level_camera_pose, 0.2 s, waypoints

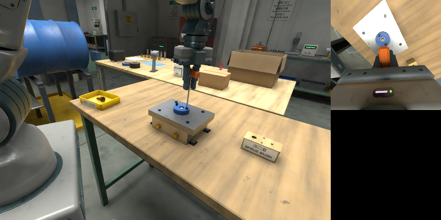R 87 166 511, 0 100 0, 93 0 37, 17. Base. Camera 342, 2 46 89, 100 -4 0
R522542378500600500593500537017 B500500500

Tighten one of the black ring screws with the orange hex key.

R522542378500600500599500483000
